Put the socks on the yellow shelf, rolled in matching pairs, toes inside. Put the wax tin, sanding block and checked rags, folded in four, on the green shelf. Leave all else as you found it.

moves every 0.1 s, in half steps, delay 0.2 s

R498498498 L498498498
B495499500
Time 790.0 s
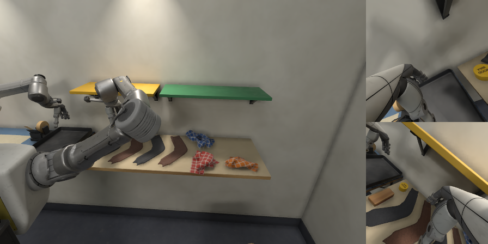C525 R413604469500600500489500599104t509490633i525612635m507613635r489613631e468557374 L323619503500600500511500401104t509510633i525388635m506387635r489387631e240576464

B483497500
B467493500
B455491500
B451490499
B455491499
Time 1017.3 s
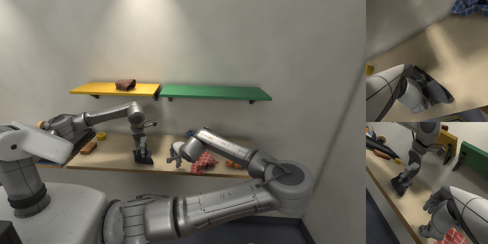C525 R493638436491595529470469590038t514524634i525578636m506578635r489579631e565584337 L450644456510589456518455413011t516465634i525438635m507438635r489443632e365597437

L492508511498492500500
L494506507498494500500
L495502503
hold
hold
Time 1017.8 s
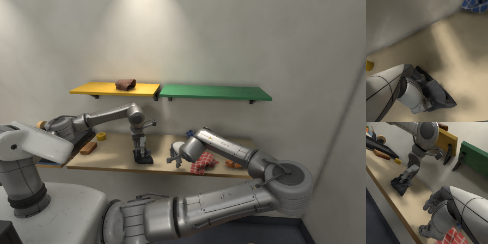C525 R493638436491595529470469590038t514524634i525578636m506578635r489579631e565584337 L449647459513588455524453415011t516465634i525438635m507438635r489443632e364599437

hold
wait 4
L498496500508500502500t500499500
L498494502518500504500t500502500i500497500m500497500r500495500
L498494500522500505500t499506500i500491500m500491500r500488500e502490498
L496496499522498505500t499509500i500488500m500488500r500483500
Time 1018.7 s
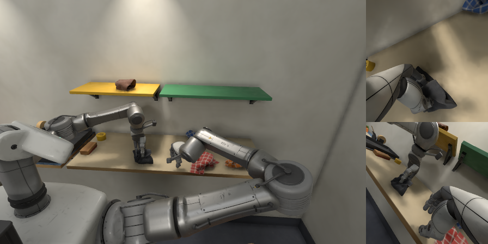C525 R493638436491595529470469590038t514524634i525578636m506578635r489579631e565584337 L448646460511591460524459412012t516465634i525437635m507437635r489442632e364597437

L496496501521500507500i500490500
L496494501521500507500r500492500
L498494500521500507500
L498494500521500507500
L496496499521500507500
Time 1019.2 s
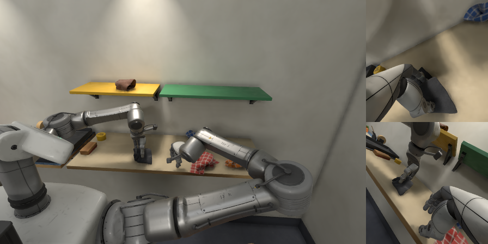C525 R493638436491595529470469590038t514524634i525578636m506578635r489579631e565584337 L448646461506598479527478406032t515474634i525425635m507425635r489425632e365593436

L496496499522500505500
L498496502522500505500
L498496500519500506500
L498498500511500504500
hold
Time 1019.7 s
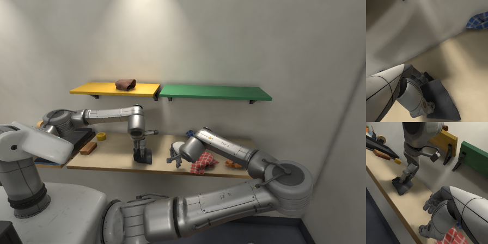C525 R493638436491595529470469590038t514524634i525578636m506578635r489579631e565584337 L447645462502600496527496404033t515474634i525425635m507425635r489424632e366589435

hold
hold
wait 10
L497492495t500502500i500498500m500497500r500498500
L497486495502500500500t499506500i500494500m500494500r500494500
L499480496t499509500i500491500m500491500r500491500
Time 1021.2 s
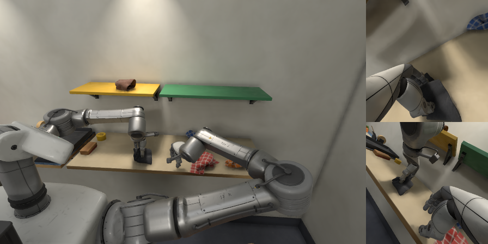C525 R493638436491595529470469590038t514524634i525578636m506578635r489579631e565584337 L447645463500600499527499404033t515474634i525425635m507425635r489424632e367588435

L499478494502500500500t499509500i500491500m500491500r500491500
L499476494502500500500
L499476494504500501500
L499480496
L499484496
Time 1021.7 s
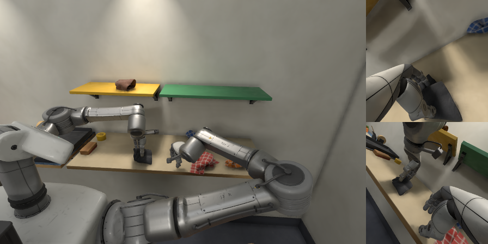C525 R493638436491595529470469590038t514524634i525578636m506578635r489579631e565584337 L448640462500600501527501404054t513484634i525414635m507414635r489414632e368584434

hold
hold
hold
hold
hold
hold
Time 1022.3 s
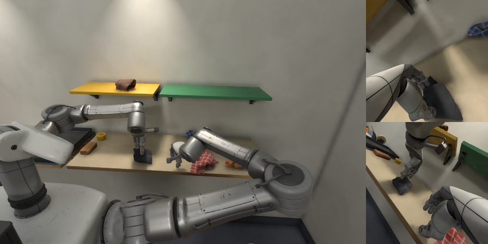C525 R493638436491595529470469590038t514524634i525578636m506578635r489579631e565584338 L448638461500600502527502404054t513484634i525414635m507414635r489413632e368583434

hold
L498500498502502500500t500502500i500499500m500499500r500499500
L498502498504504501500t499505500i500495500m500495500r500495500
L499504496504506501500t499508500i500492500m500492500r500492500
L499506496504508501500t498510500i500489500m500490500r500489500
L499508496506510501500t498510499i500491500m500491500r500490500
L499510494506512499500i500494500
L499510494506510499500
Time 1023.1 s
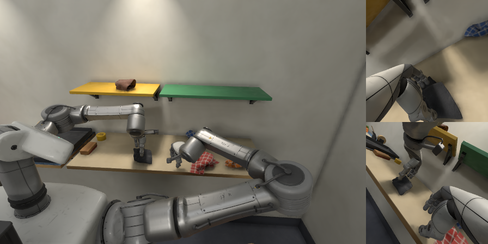C525 R493638436491595529470469590038t514524634i525578636m506578635r489579631e565584337 L448639461499600505522506403073t511493634i525404636m507405635r489404632e367583434

L499510496506508501500t500501500
L499512496506506501500
L499514496504504501500
L499514496504502501500
L499516496
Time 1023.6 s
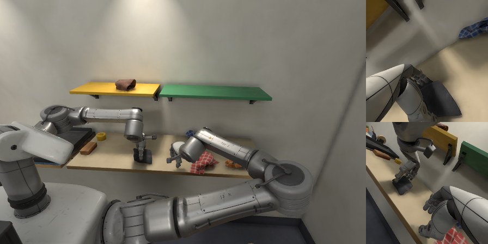C525 R493638436491595529470469590038t514524634i525578636m506578635r489579631e565584337 L448643460499599511514511402082t511498634i525400636m507401635r489399632e366584434

L499520496504500499500e503520505
L498522498
L498518498502500500500
L498514498
hold
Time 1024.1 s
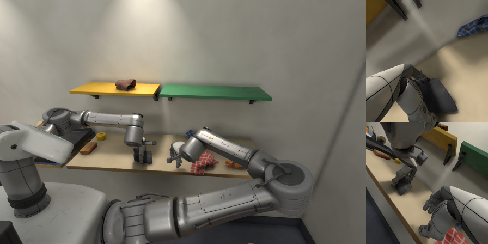C525 R493638436491595529470469590038t514524634i525578636m506578635r489579631e565584338 L448648460499599514514514402082t511498634i525400636m507400635r489399632e367587435

hold
hold
L498498500504500499500t500498500i500501500m500501500
L498498500506500499500t501495500i500504500m500505500r500503500
L498500498506500501500t501491500i500508500m500508500r500507500
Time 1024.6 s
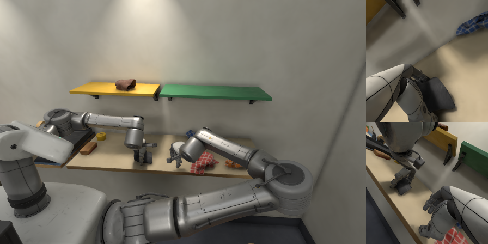C525 R493638436491595529470469590038t514524634i525578636m506578635r489579631e565584338 L448650460498599515514515402082t511498634i525400635m507400635r489399632e367588435

L498500498506500501500t502489500i500510500m500511500r500510500
L498500500508500502500t502487501i500511500m500511500r500511500
L498500500508500502500t502488501i500511500m500511500r500511500
L498502500508500502500t502489500i500511500m500511500r500511500
L498502500508500500500t501491500i500511500m500511500r500511500
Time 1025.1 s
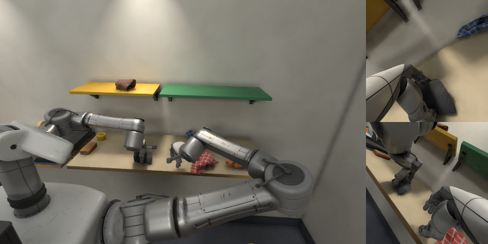C525 R493638436491595529470469590038t514524634i525578636m506578635r489579631e565584338 L448649460497598521513521403054t513485634i525414636m507415635r489412632e368587435

L498502502508500500500t501491500i500511500m500512500r500511500
L496502501506500501500t501491500i500512500m500512500r500511500
L496502499506500501500t502490500i500506500m500505500r500506500
L498500500508500502500t502491500i500506500m500504500r500506499
L498500500508500502500t501488497i499508498m499505499r500507499
